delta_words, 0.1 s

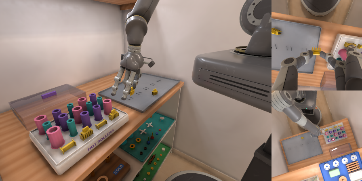R -27 264 605, -10 99 6, -52 -1 -85, 19, tips 0 -23 176, 30 106 172, 0 18 178, -30 102 173. Base. Camera 392, -1 43 90, 100 2 0

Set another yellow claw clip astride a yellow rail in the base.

R left 31 up 15 near 44 tipaway 2 cw 2 tipleft 2 close 15t500508497i500503498m500488496r500495502 B500500500
